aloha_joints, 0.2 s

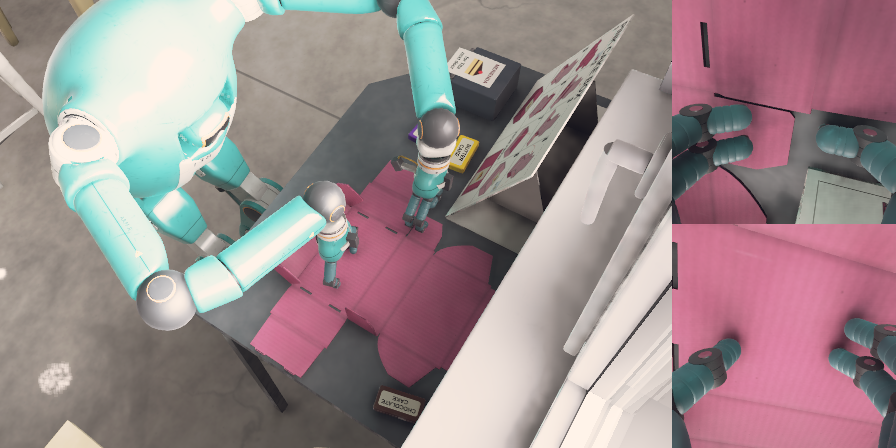R joints 105 53 -74 103 84 -85 -31, 504 -88 18, 2 1 -100, -25 97 0, 67, tips 0 -39 144, 12 49 145, -12 40 146. L joints 111 53 -85 81 100 -68 -38, 593 93 11, 1 -22 -98, -2 98 -22, 40, tips 0 29 129, 12 -28 131, -12 -28 131. Torso joints 342. Base. Camera 916 -529 1185, -35 38 -86, 84 53 -11
[1.944, 0.918, -1.476, 1.422, 1.753, -1.185, -0.661, 0.32, 0.000, 0.029, 0.129, 0.012, -0.028, 0.131, -0.012, -0.028, 0.131, 1.839, 0.920, -1.287, 1.801, 1.470, -1.486, -0.533, 0.53, 0.000, -0.039, 0.144, 0.012, 0.049, 0.145, -0.012, 0.040, 0.146, 0.342, 0.000, 0.000, 0.000]

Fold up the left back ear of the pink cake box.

[1.948, 0.887, -1.473, 1.373, 1.760, -1.203, -0.696, 0.31, 0.000, 0.029, 0.129, 0.012, -0.028, 0.131, -0.012, -0.028, 0.131, 1.814, 0.916, -1.305, 1.796, 1.453, -1.469, -0.543, 0.59, 0.000, -0.046, 0.145, 0.012, 0.048, 0.146, -0.012, 0.044, 0.146, 0.342, 0.000, 0.000, 0.000]
